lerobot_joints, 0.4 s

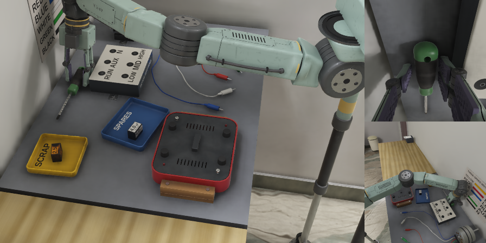R joints 1 101 102 52 87 94 56, 857 -245 26, 11 22 -97, -95 30 -4, 42. Torso joints 585. Base. Camera 659 885 886, -6 -73 -68, -100 8 0
{"j1.pos": 0.6, "j2.pos": 101.4, "j3.pos": 101.6, "j4.pos": 52.2, "j5.pos": 86.5, "j6.pos": 94.0, "j7.pos": 56.3, "grip.pos": 35, "t1.pos": 584.8, "forward.pos": 0.0, "left.pos": 0.0, "turn_left.pos": 0.0}

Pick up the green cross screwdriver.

{"j1.pos": 0.9, "j2.pos": 101.4, "j3.pos": 101.8, "j4.pos": 51.8, "j5.pos": 86.8, "j6.pos": 94.2, "j7.pos": 56.4, "grip.pos": 2, "t1.pos": 584.8, "forward.pos": 0.0, "left.pos": -0.1, "turn_left.pos": 0.0}
